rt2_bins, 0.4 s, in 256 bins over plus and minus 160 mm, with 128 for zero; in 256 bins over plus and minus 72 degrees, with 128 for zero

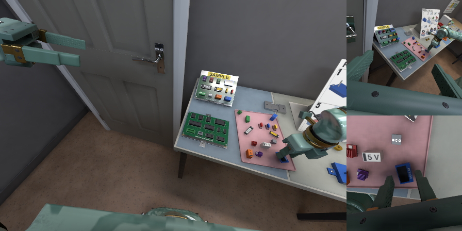R 376 -392 43, 0 0 -100, 16 -99 0, 39. L 418 247 374, 38 -85 -37, -87 -46 16, 110. Base. Camera 153 7 513, 61 6 -79, 10 -100 0

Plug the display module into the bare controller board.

0 128 127 113 128 128 127 164 128 128 128 128 128 128 0 128 128 128
